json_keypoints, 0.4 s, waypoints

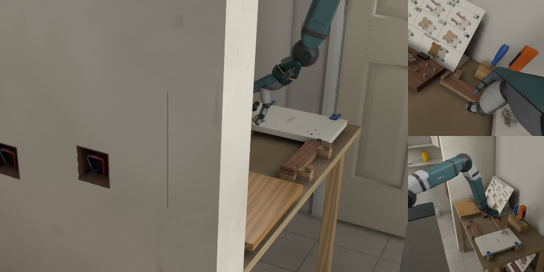R 297 -554 96, 30 -1 -95, -2 -100 0, 11, tips 15 28 124, 16 66 126, 6 44 74. Base. Camera 1920 98 825, -82 -40 -41, -45 89 2
{"arm": {"points": [260.9, -553.2, 210.4, 296.9, -538.7, 95.8, 296.4, -570.1, 96.0], "thumb": [15.4, 28.5, 124.2], "index": [15.5, 65.9, 125.7], "middle": [6.5, 43.9, 73.8]}, "base": [0.0, 0.0, 0.000]}

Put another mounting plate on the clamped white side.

{"arm": {"points": [261.0, -553.4, 210.3, 297.2, -538.5, 95.8, 296.7, -570.4, 95.9], "thumb": [15.2, 28.6, 124.2], "index": [15.4, 65.8, 125.8], "middle": [6.4, 44.3, 73.5]}, "base": [118.0, 0.0, 0.000]}
